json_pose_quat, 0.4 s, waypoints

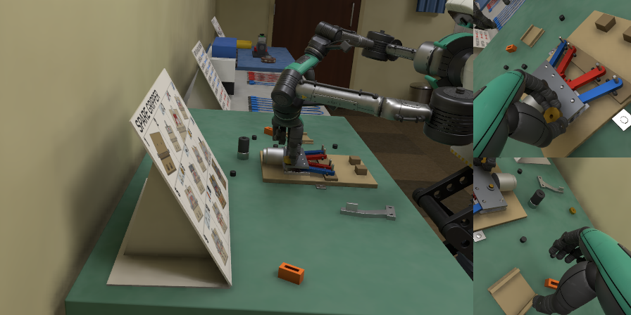R 555 -151 128, 0 -1 -100, 86 51 -1, 67, tips 15 6 125, 21 88 126, 4 88 126, -12 88 122, -28 90 109. L 596 151 52, -1 -1 -100, 21 98 -1, 16, tips 22 -33 123, 24 -62 124, 5 -66 125, -10 -41 57, -22 -41 52. Base. Camera 747 1239 446, -1 -94 -35, -100 -1 5
{"right": {"position": [0.555, -0.151, 0.128], "rotation": [0.002, 0.497, 0.868, -0.007], "gripper": 0.067, "thumb": [0.015, 0.006, 0.125], "index": [0.021, 0.088, 0.126], "middle": [0.004, 0.088, 0.126], "ring": [-0.012, 0.088, 0.122], "little": [-0.028, 0.090, 0.109]}, "left": {"position": [0.596, 0.151, 0.052], "rotation": [0.006, -0.105, -0.994, 0.003], "gripper": 0.016, "thumb": [0.022, -0.033, 0.123], "index": [0.024, -0.062, 0.124], "middle": [0.005, -0.066, 0.125], "ring": [-0.010, -0.041, 0.057], "little": [-0.022, -0.041, 0.052]}, "base": [0.000, 0.000, 0.000]}

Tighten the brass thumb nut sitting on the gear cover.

{"right": {"gripper": 0.066, "thumb": [0.015, 0.006, 0.124], "index": [0.021, 0.087, 0.126], "middle": [0.004, 0.087, 0.126]}, "left": {"position": [0.599, 0.151, 0.053], "rotation": [0.005, -0.105, -0.994, -0.002], "gripper": 0.015, "thumb": [0.022, -0.032, 0.123], "index": [0.024, -0.063, 0.124], "middle": [0.006, -0.067, 0.125], "ring": [-0.010, -0.042, 0.056], "little": [-0.021, -0.041, 0.052]}, "base": [0.000, 0.000, -0.001]}
